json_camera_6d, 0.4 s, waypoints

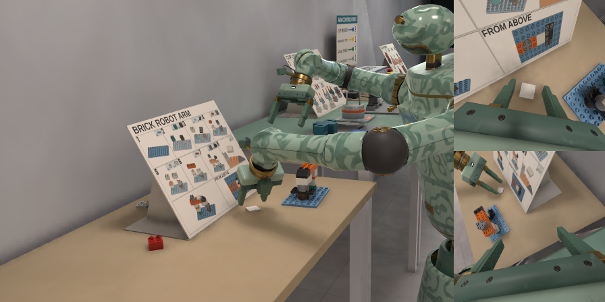R 185 -94 1601, -36 91 -20, -70 -12 70, 109. L 67 125 1348, -15 66 74, 94 -13 31, 54. Base. Camera 1230, -5 -97 -23
{"right": {"position": [0.185, -0.094, 1.601], "rotation": [-0.614, -0.394, -0.684, -0.701, -0.124, 0.702], "gripper": 0.109}, "left": {"position": [0.067, 0.125, 1.348], "rotation": [-0.296, -0.740, 0.603, 0.943, -0.126, 0.308], "gripper": 0.054}, "base": [0.000, 0.000, 0.000]}

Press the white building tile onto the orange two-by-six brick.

{"right": {"position": [0.185, -0.094, 1.601], "rotation": [-0.614, -0.395, -0.684, -0.702, -0.124, 0.702], "gripper": 0.109}, "left": {"position": [0.068, 0.139, 1.351], "rotation": [-0.296, -0.741, 0.603, 0.943, -0.125, 0.309], "gripper": 0.054}, "base": [0.000, 0.000, 0.000]}
